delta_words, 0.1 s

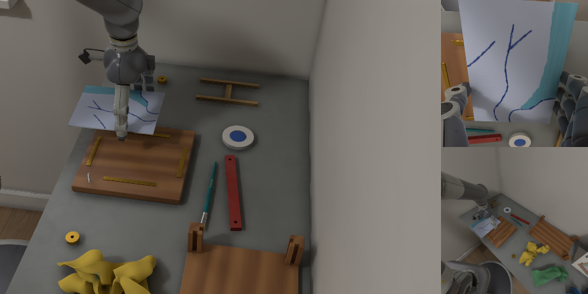R -167 806 961, 2 100 2, 11 -2 99, 146, tips 0 -87 176, 30 82 178, 0 82 178, -30 83 178. Base. Camera 905, 4 69 72, 100 -6 0

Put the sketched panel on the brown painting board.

R left 24 up 2 near 17 tipnear 1 tipleft 1 close 15t500509503i500495502m500495501r500495501 B500500500
